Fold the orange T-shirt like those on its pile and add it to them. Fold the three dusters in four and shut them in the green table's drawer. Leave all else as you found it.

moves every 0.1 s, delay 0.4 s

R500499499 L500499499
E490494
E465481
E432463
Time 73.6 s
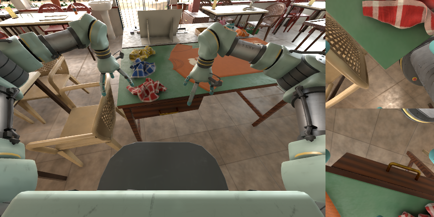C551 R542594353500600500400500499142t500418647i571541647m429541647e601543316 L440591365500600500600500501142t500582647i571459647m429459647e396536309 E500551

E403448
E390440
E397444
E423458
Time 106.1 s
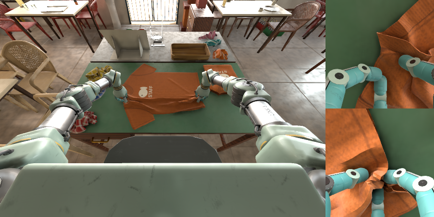C558 R574674381505600501551498414025t500474645i518509646m485506644e583582319 L424674377495600499525502597015t500536646i505502639m495502640e414587313 E500558

Rt500505499i493496498m504496500 Lt500503503i505496501m485487501
Rt500511496i487492494m513490497 Lt500504502m489491500
R500499499500500500500t500514494i483490492m517487494 L500499499500500500500t500505502i498502500m493495501
Rt500511496i487492494m515489495 Lt500506502m497498501
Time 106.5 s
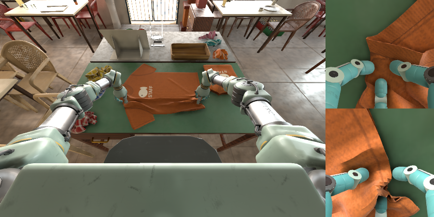C558 R574674381505600501551498414042t500474646i525515646m474518645e583582319 L424674377495600499525502597029t500524645i520489646m482491645e415587313 E500558

Rt500508498i491495497m510493497 Lm500501501
Rt500505499 Lt500507501m502503501
Rt500505499i495497499m505497499 Lt500507501m503504501
Rt500502500i498499500m502499500 Lt500507501m504504501
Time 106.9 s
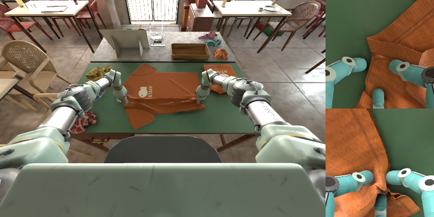C558 R574674381504600500551498414020t500483643i514508642m483511642e583582319 L424674377495600499525502597045t500524647i525485647m468479645e414587313 E500558

Rt500500501i501501502m499501502 Lm504504501
Rt500499502i502502503m497502503 Lm504504501
Rt500498502i503502503m496503503 Lm504503500
Ri503502502 Lt500502500m503503500
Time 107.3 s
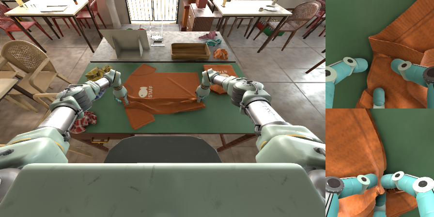C558 R574674381504600500551498414006t500489642i508504641m490506641e583582319 L424673377495600499525502597045t500528647i524486646m470481646e414587312 E500558

Rt500499501i502501502m497502502 Lt500501500
R499498497i502501501m497502502 Lm502502500
Rt500499501i502501501m497502502 Lt500500501
Lm501501500
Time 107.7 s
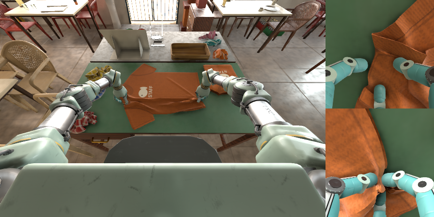C558 R574674381504600500551498414010t500487644i510506644m488507644e583582319 L424673377495600499525502597043t500530647i524486646m474485647e414587313 E500558

Lt500499500
Rm497501501
Rt500499501i501501501 Lt500496499i497502499m504502499
Rt500494501i504503501m495503502 L501500497t500491497i492505497m509505496
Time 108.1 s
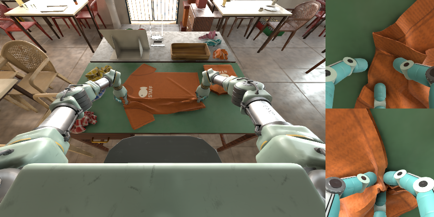C558 R574674381504600500551498414014t500486646i513508645m486508645e583582319 L424673377495600499525502597040t500530647i524486646m477487647e414587313 E500558

Rt500491501i506504501m494503502 Lt500484494i482510492m518510491
Rt500491501i507504501m494504502 L502500497t500477489i474515484m526515483
Rt500495500i503501500m496502501 L502499497t500476487i472516480m528516480
Rm496502502 Lt500485493i483510489m517510489
Rt500499500m496502502 Lt500492497i491505496m509505496
Lt500497500i496502500m503501500
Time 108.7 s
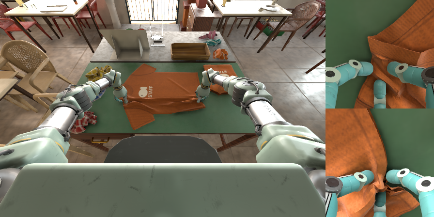C558 R574673381504600500551498414025t500479647i519511647m483510645e584582318 L424674376495600499525502597005t500513641i509495639m493496639e414587312 E500558

Rt500502500i498499500m498501501 L501499498t500498500i498501501m502500501
Rt500508497i489494495m509495496 Lt500499500i501499502m498499502
Rt500517492i479488488m520489489 L502499497t500506503i506496504m492495505
Rt500521489i474485483m525485484 Lt500509504i510494505m488492506
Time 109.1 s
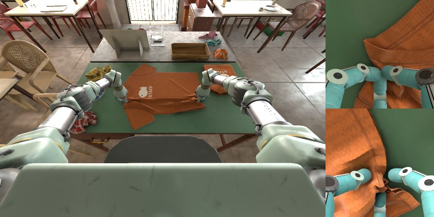C558 R574673381504600500551498414028t500477646i520511646m483510646e584582318 L424674376495600499525502597000t500511642i506497639m496498639e414587312 E500558

Rt500513494i485491491m516491491 Lt500510504m488492506
Rt500505498i491497496m509496496 Lt500510504i506496503
Rt500502500i496499499m504499499 Lt500509503m495497502
Rt500501500i496499499m504499499 Lt500504502i500499500m498499501
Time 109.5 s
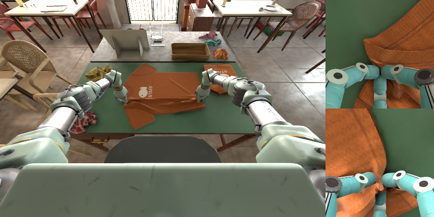C558 R574674381504600500551498414005t500488642i509504641m491504641e584582318 L425674376495600499525502597006t500512643i510495643m492496642e414587312 E500558

Ri497500499m503499499 Lt500497499i494503497m505503498
Rt500501500i497500500m502500500 Lt500491497i488507494m511507495
Rt500500501i499501501m501501501 Lt500486494i483510490m517510490
Rt500499501i501502501m499501501 Lt500490495i487508493m513508492
Rt500498501i501502501m499501501 Lt500496499i496503499m505503498
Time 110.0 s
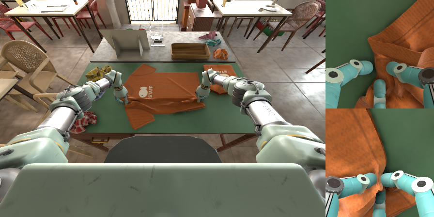C558 R574674381504600500551498414006t500487643i509504642m491504642e584582319 L425674376495600499525502597023t500519646i517490647m484490646e414587312 E500558

Rt500498501i502502501m498501501 Lt500499500i500501501m500501501
Rt500500501i500500501m500501501 Lt500498500
Rt500504499i496498499m504498499 Lt500497499i497502499m502502499
Rt500508496i490494494m509495495 L501499498t500496499i496502498m504502498
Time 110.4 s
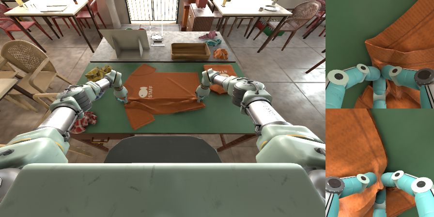C558 R574674381504600500551498414008t500486644i510505644m491505644e584582318 L425674376495600499525502597001t500511643i506496641m494496641e414587312 E500558

Rt500515492i482490488m517490489 Lt500491496i490506494m510506494
Rt500517491i478488485m521488485 Lt500487494i486508491m514508491
Rt500523485i472485476m528485476 L501500497t500480488i478513482m522513482
Rt500524484i471484474m529484474 Lt500478486i476515479m524515479
Ri470483474m530483474 L501500497t500476483i474516476m526516476
Rt500524484 Lt500475483i473517475
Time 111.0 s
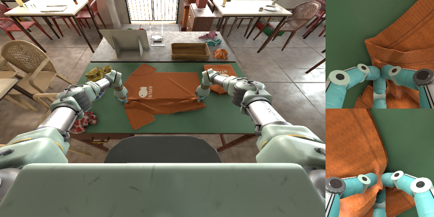C558 R574674381504600500551498414004t500489644i509504644m492504643e584582318 L425674376495600499525502597000t500510644i506496642m495496642e414587312 E500558

hold
Ri470483473
Rm530483473
hold
hold
hold
hold
hold
R500498497
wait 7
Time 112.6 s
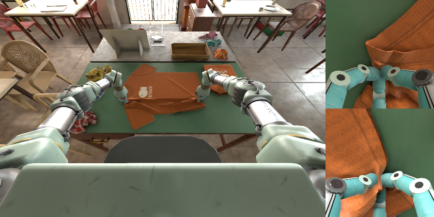C558 R574674381504600500551498414003t500489644i508504644m492504643e584582318 L425674376495600499525502597000t500510644i505495642m496496642e414587312 E500558

hold
R500497497 L501498497
R500496497 L501496497t500476484i474517476
R500494497 L500494497t500477484i475516477m524515478
R499493497 L500492498t500477485i475516478m524515479
R499492497 L500490498t500483490i482512486m517511486
R499492497 L500489498t500497498i497503498m502502498
R499492497 L500489498t500506502i508497504m491496504
R499492497 L500490499t500510503i512494505m487494505
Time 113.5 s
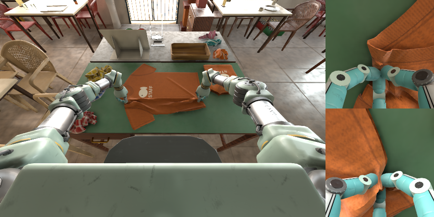C558 R574673380504600500551498414003t500489644i508504644m492504643e585581318 L425673375495600499525502597000t500510644i505495642m496496642e413587312 E500558

R499491497 L500490499t500512503i513493504m486492505
R499491498 L500491498t500506501i507496502m492496502
R499491498 L500491498t500504500i505497500m495497500
R498492497 L500491498t500502500
